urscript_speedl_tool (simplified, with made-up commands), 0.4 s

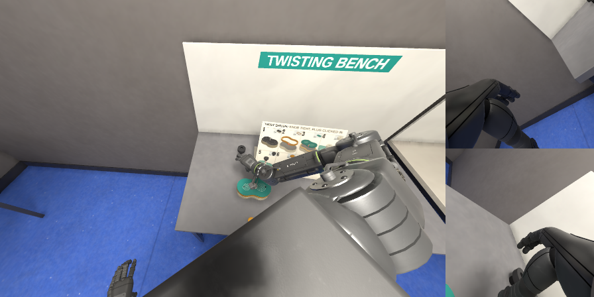R 105 670 417, -8 91 42, -64 -37 68, 68, tips 13 -1 105, 20 80 105, 5 80 106, -8 34 55, -18 33 50. L -303 669 -36, -25 91 34, 22 39 -89, 81, tips 12 10 103, 18 -87 105, 3 -89 105, -10 -89 102, -23 -88 86. Base. Head -31 52. Camera 790, 0 79 62, 100 0 0

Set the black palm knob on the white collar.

right: speedl(in_tool([-0.108, 0.119, 0.082, 0.17, -0.01, 0.68]), a=5)
right: rq_move(39)
right: set_thumb([0.000, 0.000, 0.000])
right: set_index([0.000, 0.000, 0.000])
right: set_middle([0.000, 0.000, 0.000])
right: set_ring([0.000, 0.000, 0.000])
right: set_little([0.000, 0.000, 0.000])
left: speedl(in_tool([0.000, 0.000, 0.000, 0.00, 0.00, 0.00]), a=5)
left: rq_move(0)
left: set_thumb([0.000, 0.000, 0.000])
left: set_index([0.000, 0.000, 0.000])
left: set_middle([0.000, 0.000, 0.000])
left: set_ring([0.000, 0.000, 0.000])
left: set_little([0.000, 0.000, 0.000])
set_base([0.000, 0.000, 0.000])
set_head([0.00, 0.00])
